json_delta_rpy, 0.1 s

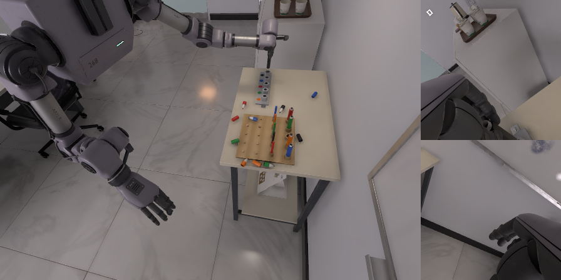R 379 -280 208, 0 0 -100, 100 0 0, 96, tips 15 -12 123, 26 105 124, 5 106 125, -16 106 122, -40 102 103. L 418 726 145, 0 -1 -100, 24 -97 1, 9, tips 15 -35 124, 21 -57 126, 5 -61 125, -12 -43 56, -28 -40 51. Base. Camera 726 -431 849, -36 52 -77, 88 46 -10

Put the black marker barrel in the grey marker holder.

{"left": {"position": {"x": -0.5, "y": 0.6, "z": -0.7}, "grip": 0.00}}
